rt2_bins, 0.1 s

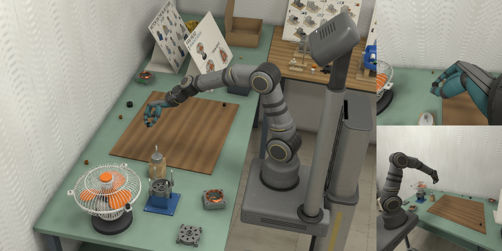R 575 -26 245, 22 58 -78, 93 -36 0, 4, tips 13 28 104, 13 51 105, 6 38 53. Base. Camera 58 1351 1297, 20 -78 -59, -97 -25 -1

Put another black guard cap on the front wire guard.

0 134 148 128 128 128 137 254 128 128 128 128 128 128 128 128 128 128 128 128
